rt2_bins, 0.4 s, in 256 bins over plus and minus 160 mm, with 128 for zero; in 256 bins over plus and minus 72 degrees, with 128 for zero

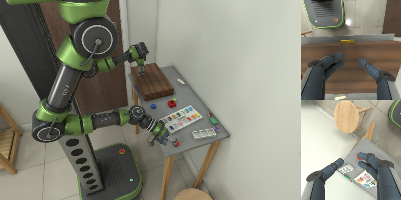R 329 -307 916, 47 -17 -87, -50 76 -42, 34, tips 0 -26 145, 12 25 146, -12 25 146. L 396 312 915, 1 0 -100, 16 99 0, 34, tips 0 26 145, 12 -25 146, -12 -25 147. Base. Camera 29 -756 1700, 28 67 -68, 93 -37 2

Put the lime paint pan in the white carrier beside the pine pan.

0 129 127 127 128 128 128 186 128 128 128 128 128 128 128 128 128 129 127 128 128 128 128 187 128 128 128 128 128 128 128 128 128 175 119 145
